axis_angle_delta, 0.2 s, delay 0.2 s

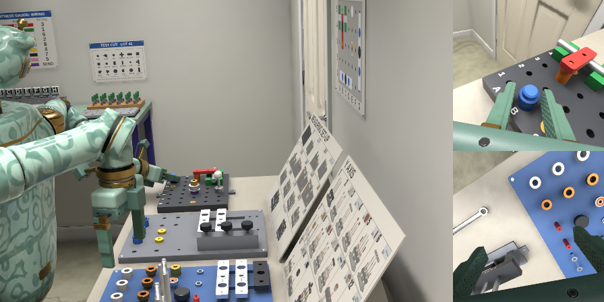R 448 -238 167, -1 0 -100, 17 99 0, 110. L 334 585 23, 58 69 -43, 76 -65 0, 34. Base. Camera 785 -1148 599, -15 95 -27, 99 14 -6

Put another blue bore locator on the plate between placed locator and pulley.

right position: 0.0 0.0 0.0
left position: 0.0 -0.8 4.2; rotation: -0.32 0.17 0.93 3.2; gripper: 3.7
base: 0.0 0.0 0.0
